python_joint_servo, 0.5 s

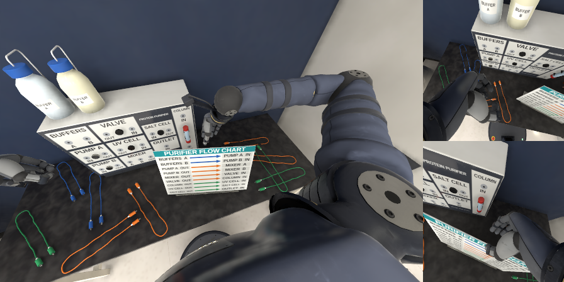R joints 90 60 -92 132 65 -79 104, 439 -177 341, -14 33 -93, 89 -38 -26, 33, tips 16 25 123, 21 72 125, 4 75 125, -12 78 122, -27 80 109. L joints 45 67 -26 120 84 -89 79, 456 253 417, -19 -60 -78, -84 -32 45, 15, tips 16 -24 108, 18 -65 105, 6 -43 73, -10 -40 65, -21 -39 59. Torso joints 879. Base. Head -28 51. Camera 118 -36 764, 55 -29 -78, -46 -89 0
right.servo_j([1.569, 1.053, -1.613, 2.309, 1.127, -1.376, 1.823])
right.gripper.move(0.033)
right.move_thumb(0.016, 0.025, 0.123)
right.move_index(0.021, 0.072, 0.125)
right.move_middle(0.004, 0.075, 0.125)
right.move_ring(-0.012, 0.078, 0.122)
right.move_little(-0.027, 0.080, 0.109)
left.servo_j([0.780, 1.167, -0.452, 2.101, 1.467, -1.552, 1.383])
left.gripper.move(0.015)
left.move_thumb(0.016, -0.024, 0.108)
left.move_index(0.018, -0.065, 0.105)
left.move_middle(0.006, -0.043, 0.073)
left.move_ring(-0.010, -0.040, 0.065)
left.move_little(-0.021, -0.039, 0.059)
torso.move(0.879)
base.move(0.000, 0.000, 0.000)
head.move(-0.481, 0.897)

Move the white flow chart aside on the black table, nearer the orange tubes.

right.servo_j([1.558, 1.051, -1.619, 2.312, 1.112, -1.374, 1.831])
right.gripper.move(0.045)
right.move_thumb(0.015, 0.017, 0.124)
right.move_index(0.021, 0.076, 0.125)
right.move_middle(0.004, 0.077, 0.125)
right.move_little(-0.027, 0.079, 0.109)
left.servo_j([0.791, 1.107, -0.501, 2.100, 1.432, -1.588, 1.531])
left.gripper.move(0.021)
left.move_thumb(0.017, -0.021, 0.107)
left.move_index(0.017, -0.072, 0.108)
left.move_middle(0.006, -0.043, 0.074)
left.move_ring(-0.010, -0.040, 0.066)
left.move_little(-0.021, -0.039, 0.060)
head.move(-0.479, 0.898)
